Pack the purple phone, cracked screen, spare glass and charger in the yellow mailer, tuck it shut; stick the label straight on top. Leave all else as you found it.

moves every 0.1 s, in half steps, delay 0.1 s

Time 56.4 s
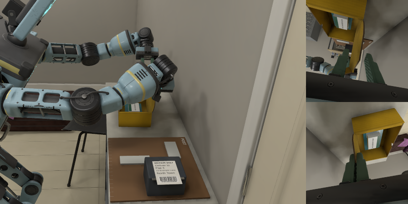C526 R514638553491582557401500485002e458618481 L506638620509558419599500512020e429632653

hold
R500500500500504500500 L500500502500498498500
R496500500500516502500 L498500500500488498500
R492498499500530502500 L494500499500476500500
R488498499500542502500 L490500499500462500500
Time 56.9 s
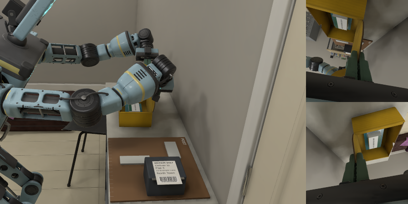C526 R514638553496582557400501493002e458620476 L506638620514558420598500518002e426636656

R484498500500550502500e493508445 L486500496500452498500e437554555
R481498504500558504500 L485500494500442498500
R479498506500566504500 L485500492500436500500
R479498508500570504500 L485500490500432500500
R480498512499572506500 L486500486500430500500
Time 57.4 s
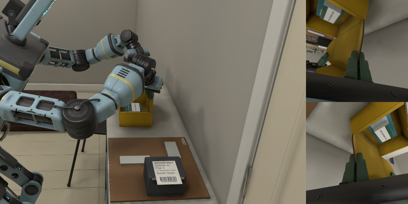C526 R509638554527581552410502544002e455621464 L503638618552558437577500564002e409648669

R482500514499574506500 L486500482500428500500
R484500518499576506500 L488500480500428500500
R485500520499574506500e510470554 L492502479500430500500
R489502521499570506500 L496502479500432500500
R491502521499564506500 L500502480500436498500
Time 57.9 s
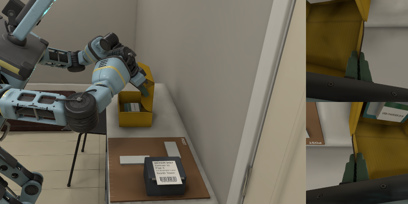C526 R506638558554581524459501591002e457615475 L500638614580558484519500598002e412650666

R494502519501556506500 L502502482498444498500
R496502514501536506500 L501500488498464498500
R497502508501514506500
hold
L502502496
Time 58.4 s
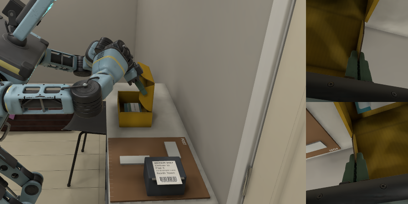C526 R505638561560580504493501600002e458613485 L500638612581558513485500599002e420650657

L502502496500500500510
hold
hold
hold
L500500500500502498506
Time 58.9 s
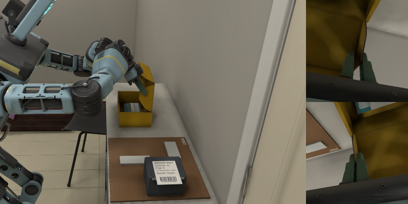C526 R505638561559581504492501600002e458613485 L500638611581558513485500599012e420650657

R498502504502502504500 L497494492500518500500
R498502504502506504500 L490490481500538500510
R498502504502506504500 L486490480500554500500
L482496486500562500509
R498504502502500500500 L477500487500568500500
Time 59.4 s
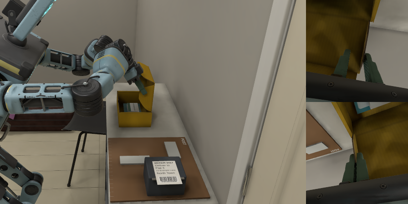C526 R505637561558581501496501600002e458613487 L498637608581558488515500599036e413650664

R496504502502498498500 L473502489500570500508
R490508501503498490500 L467506492500568500500
R484512500506500481500 L460508495500568500500
R478516499506500470500 L458514499500566500500
R474520499506500464500e501516478 L459520503500564500500
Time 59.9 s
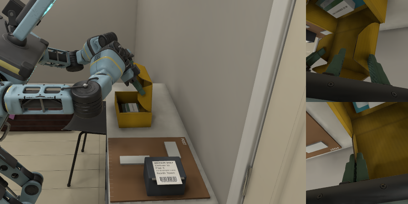C526 R502639561568573503496500600002e458615483 L489638607559558443570500572046e403650673

R472526499505500460500e500516484 L461528505500558500500
R474528499505498458500 L461532505500554500500
R476532499503498458500 L467532506500548500500
R476534497503500456500 L471538505500542502500
R480536498501500458500e498528514 L475540503502534502500
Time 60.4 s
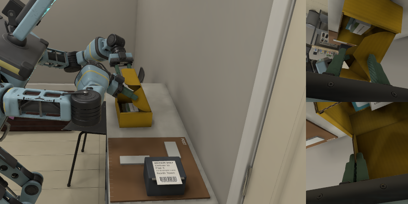C526 R495645560591540507495495600002e458622480 L479645609525557422595499530046e402652672

R484536500501500462500e498528518 L480540502502526502500
R490526501501500476500e498520516 L486528500502516502500
R496514502499500492500e499510508
Re500502504
hold
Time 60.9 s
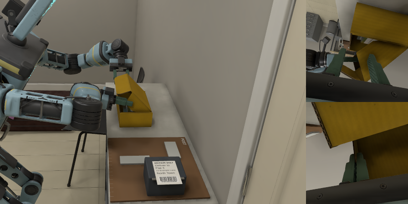C526 R492650560598516508493494600002e458626482 L476651609513557419599500515046e402654672

L500504500502500500538
R498510502498496498500 L495496509501496506500
R496514503499490492500 L489484523500492514500
L507468525498492530500
R498508502 L532458516497492546500
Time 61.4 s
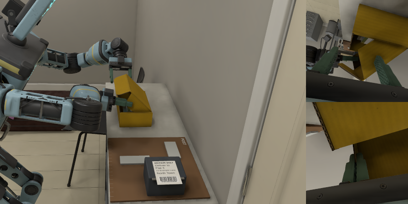C526 R492651560599511511489495599002e457627482 L475649613511558419598507519084e403651672

R500506502500498502500 L553456498495496556500
L562458485497498558500
L551470460499498544500
L536486432499498528500
L524504418500498516500
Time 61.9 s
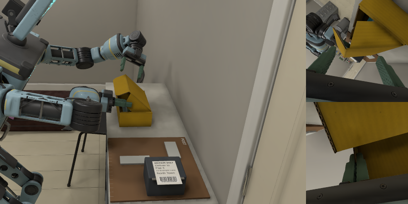C526 R491651560599511512489495599002e457627482 L487638608488555417584550521084e425639657

L515512423501498508500
L509518443500500504500
L503526462
L498524480
R502506500500498504515 L497512494498500496500
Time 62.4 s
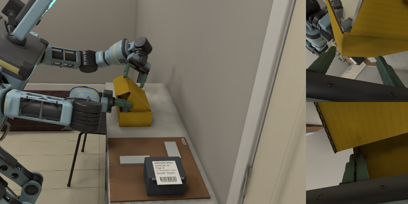C526 R491651560599511512489495599002e457627482 L490642592485554417581555521084e428641650

L498504500499502494500
R500502500 L498504500501502494500
R486498496
R469496492498498500500e500496500
R450496482494494503500e501488488
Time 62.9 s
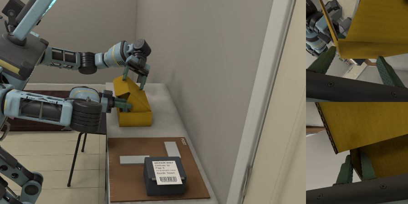C526 R489651560598512513488495599017e457627481 L490644591486554417583552520084e427643651

R439494471491490509500e501484474 Le499496506
R450488462489484521500e497476443 L498506500501502494500
R475478457488480535500e490458412 L494508497499504488500
R486466466487476543500e485442408 L493512495500508484500
R486456484487476545483 L491516495500510480500
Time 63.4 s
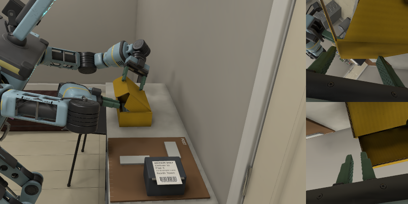C526 R478648551592533524475501597017e456617465 L489645591487555417586548518084e426644652

R480454512488472537500 L491516495498510480500
R480464536493468527500 L493514495498508482500
R482484564499464512500e501488506 L494512497501504488500
R485498589504460497500e509506527
R487510593505464491500e511516544 L502500500500498504500
